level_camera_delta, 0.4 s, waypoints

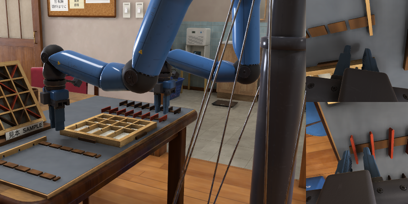R 40 346 1335, 0 100 0, -88 0 48, 26. L -307 336 1077, 0 100 0, -64 0 77, 26. Base. Camera 1120, 0 23 97, 100 -1 0

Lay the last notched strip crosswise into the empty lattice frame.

L444507468500456501500 B500500500
